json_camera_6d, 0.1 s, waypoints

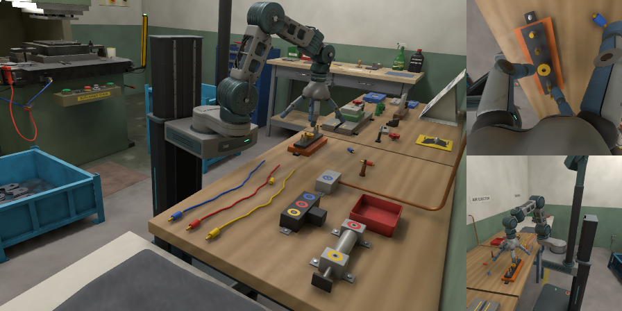R 318 -142 1344, -5 92 39, -9 38 -92, 51, tips 0 -35 158, 120 0 142, 0 35 157, -119 0 142. Base. Camera 492, 5 -92 -39
{"arm": {"position": [0.318, -0.142, 1.344], "rotation": [0.995, 0.084, -0.058, -0.086, 0.381, -0.920], "gripper": 0.051, "thumb": [0.000, -0.035, 0.158], "index": [0.120, 0.000, 0.142], "middle": [0.000, 0.035, 0.157], "ring": [-0.119, 0.000, 0.142]}, "base": [0.000, 0.000, 0.000]}

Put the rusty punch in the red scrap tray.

{"arm": {"position": [0.319, -0.147, 1.342], "rotation": [0.995, 0.086, -0.057, -0.086, 0.380, -0.921], "gripper": 0.051, "thumb": [0.000, -0.035, 0.157], "index": [0.123, 0.000, 0.139], "middle": [0.000, 0.035, 0.157], "ring": [-0.123, 0.000, 0.139]}, "base": [0.000, 0.000, 0.000]}
